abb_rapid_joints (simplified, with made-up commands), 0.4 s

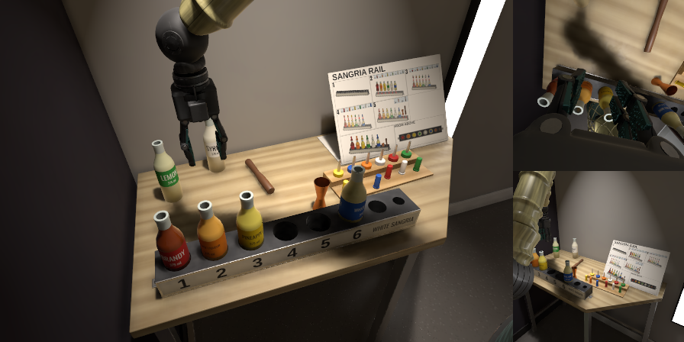R joints 139 -2 34 93 -25 -53 62, 730 93 268, 0 0 -100, -30 -95 0, 54. Torso joints 602. Camera 208 276 623, 68 -40 -61, -55 -84 -6
MoveAbsJ [139.2,-2.5,34.3,93.5,-25.2,-53.0,61.8], v10, fine, tool0;
g_MoveTo 53.9;
Set_torso [602.2];

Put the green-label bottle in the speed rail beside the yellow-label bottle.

MoveAbsJ [129.8,-5.9,33.6,75.2,-25.3,-60.3,57.3], v300, fine, tool0;
Set_torso [603.8];
